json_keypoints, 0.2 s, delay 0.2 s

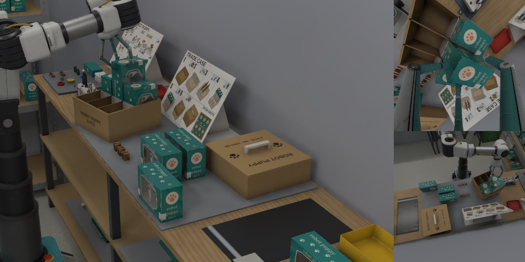R 503 215 268, 31 10 -94, 91 26 33, 63, tips 0 -25 197, 41 17 199, -40 19 199. Base. Camera -202 -2076 1044, 38 83 -41, 91 -41 1
{"arm": {"points": [465.4, 203.0, 381.3, 465.3, 204.7, 254.4, 540.4, 225.8, 281.5], "thumb": [0.0, -24.9, 196.5], "index": [40.5, 16.9, 199.4], "middle": [-39.8, 19.2, 199.5]}, "base": [0.0, 0.0, 0.000]}

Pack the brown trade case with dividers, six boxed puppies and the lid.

{"arm": {"points": [465.1, 203.0, 319.0, 472.2, 206.9, 194.6, 533.6, 224.1, 217.0], "thumb": [0.0, -22.3, 195.7], "index": [14.5, 12.6, 195.3], "middle": [-13.9, 13.3, 194.5]}, "base": [0.0, 0.2, 0.000]}
